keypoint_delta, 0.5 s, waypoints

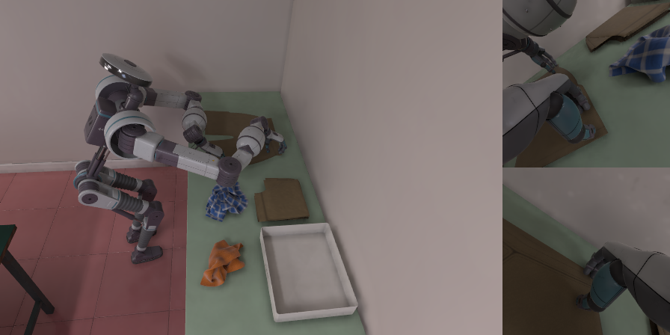R 229 1348 1593, 1 100 0, 99 0 13, 52, tips 21 21 153, 30 94 155, 6 94 154. L -134 1349 1430, -1 100 -1, -99 -1 -13, 37, tips 22 -28 153, 29 -85 154, 6 -86 154. Base. Camera 1371, 4 69 73, 100 -6 0

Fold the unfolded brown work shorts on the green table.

R499505500508499502493499500t500507499i500496500m499498500 L501504500502499502493500500t500496500i500501500m500501501
